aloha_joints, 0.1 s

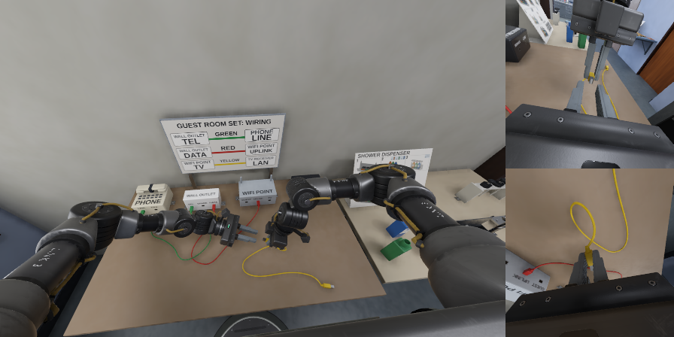R joints 67 28 -97 115 -65 -28 94, 399 -104 957, 7 25 -96, -97 26 0, 12. L joints 61 22 -116 81 4 35 -130, 419 -43 966, -25 -93 -26, -97 26 0, 23. Torso joints 921. Base. Camera 132 -8 1620, 71 -7 -70, -10 -99 0
[1.057, 0.379, -2.022, 1.405, 0.061, 0.607, -2.269, 0.21, 1.169, 0.486, -1.695, 2.013, -1.143, -0.494, 1.642, 0.11, 0.921, 0.000, 0.000, 0.000]

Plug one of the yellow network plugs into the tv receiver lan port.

[1.050, 0.365, -2.020, 1.400, 0.062, 0.597, -2.269, 0.21, 1.168, 0.487, -1.695, 2.013, -1.142, -0.494, 1.641, 0.00, 0.921, 0.000, 0.000, 0.000]
